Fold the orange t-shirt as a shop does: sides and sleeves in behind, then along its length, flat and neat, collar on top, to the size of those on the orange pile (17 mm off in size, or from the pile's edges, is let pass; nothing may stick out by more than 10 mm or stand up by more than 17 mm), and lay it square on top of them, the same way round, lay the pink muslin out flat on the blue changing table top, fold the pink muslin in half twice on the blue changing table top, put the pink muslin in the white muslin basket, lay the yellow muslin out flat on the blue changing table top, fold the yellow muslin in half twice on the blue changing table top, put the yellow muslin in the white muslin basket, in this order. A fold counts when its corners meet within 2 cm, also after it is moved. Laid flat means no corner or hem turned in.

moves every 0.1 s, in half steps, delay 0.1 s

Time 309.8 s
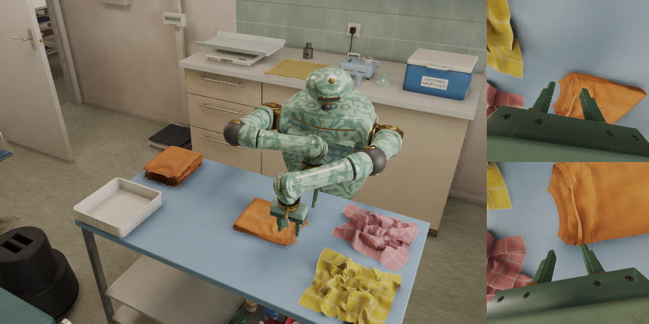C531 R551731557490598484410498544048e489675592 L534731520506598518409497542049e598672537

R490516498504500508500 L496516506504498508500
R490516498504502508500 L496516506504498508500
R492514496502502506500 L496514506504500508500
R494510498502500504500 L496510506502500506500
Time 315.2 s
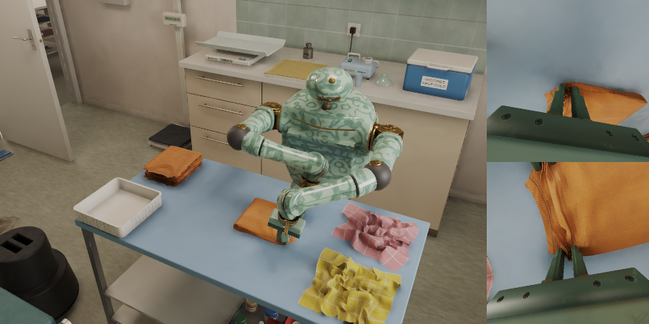C531 R545745558475596491413482545012e492678590 L529745525491596525409481538011e602683533

R492506504502500502496 L496504502500500502496
R492504504 L496504502
R494504502500502502495 L498504502502498502500
hold
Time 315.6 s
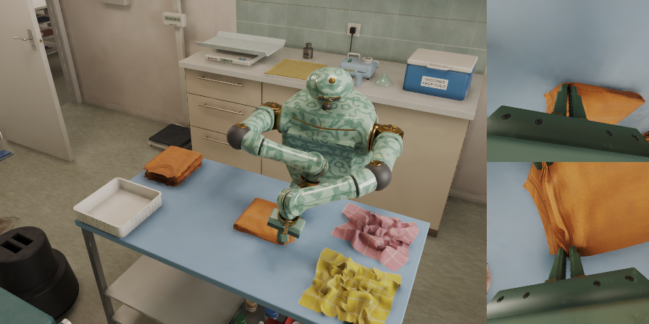C531 R544745558474596491413481545006e492678590 L528745525490596525410480538006e602683533

R498504502502500502500 L498504502
L498504502500500502500
hold
hold
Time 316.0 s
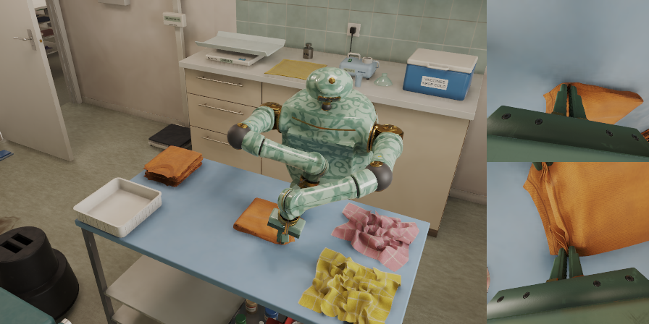C531 R544745558473596492413480545006e492677590 L528745525488596526410479537006e602684533

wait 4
R496498502500500498500 L498496502500500498500
R496490502498500496500 L498488502498502494500
R496484504498498494500 L496482502496502492500
R496478504498498494500 L496476502496502492495
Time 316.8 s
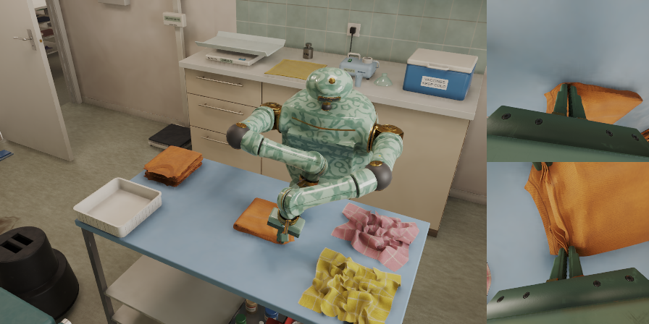C531 R543744558475596491413481545006e491677591 L528744525490596526410481538005e601683533

R498474502496498492500 L498472502496502492500
R498476502496498492500 L500474502496502492500
R500480502498498494500 L498478502496502494500
R500482502498498496500 L498482502496502494500
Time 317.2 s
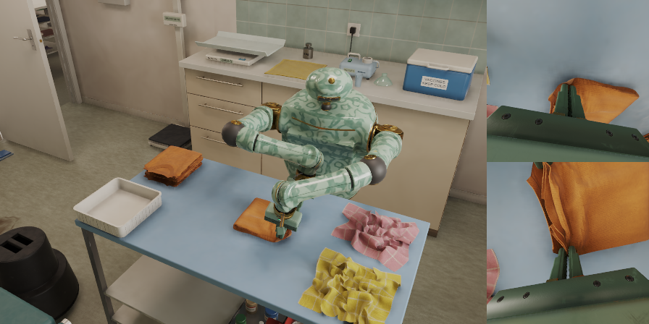C531 R543739559480597488411487544006e487676593 L527739525496597523409487540004e598679536

L500488502
R500496502
R500498500
hold
